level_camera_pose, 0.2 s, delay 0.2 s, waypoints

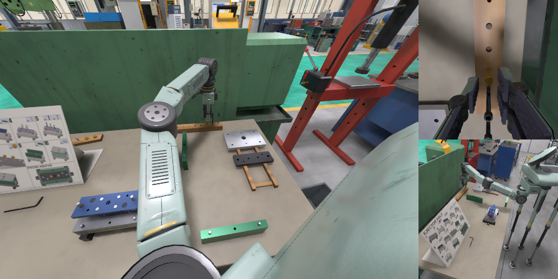R -8 417 643, 0 100 0, -12 0 99, 24. Base. Camera 504, 0 67 74, 100 0 0
R498604411500600500488500599024 B500500500

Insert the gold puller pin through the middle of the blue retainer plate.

R498604411500600500487500599008
